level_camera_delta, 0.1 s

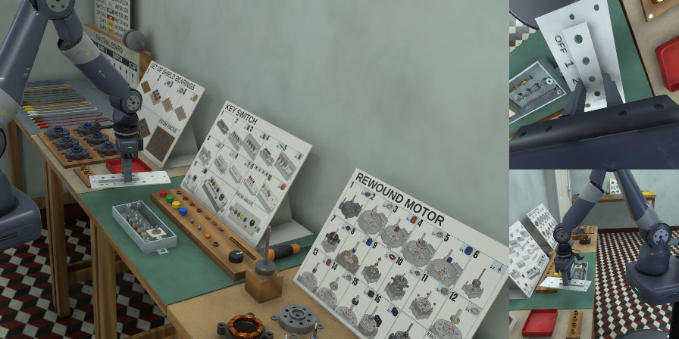R -314 667 1495, 0 100 1, -33 0 94, 30. Base. Camera 747, 3 38 92, 100 -8 0

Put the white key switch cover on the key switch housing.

R514500471500527500491 B500500500
